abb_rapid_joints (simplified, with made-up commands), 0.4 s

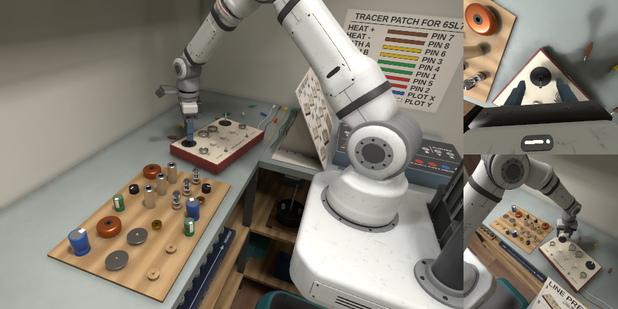R joints 20 43 94 0 43 -57, 607 -196 91, 0 0 -100, 60 -80 0, 64. Torso joints 521. Base. Camera 174 556 537, 29 -80 -52, -93 -37 6
MoveAbsJ [19.7,43.0,93.8,0.2,43.3,-57.0], v10, fine, tool0;
g_MoveTo 63.7;
Set_torso [521.0];
Set_base [0.0,0.0,0.0];

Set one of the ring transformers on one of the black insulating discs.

MoveAbsJ [16.0,39.9,94.4,0.2,46.0,-53.2], v150, fine, tool0;
g_MoveTo 66.7;
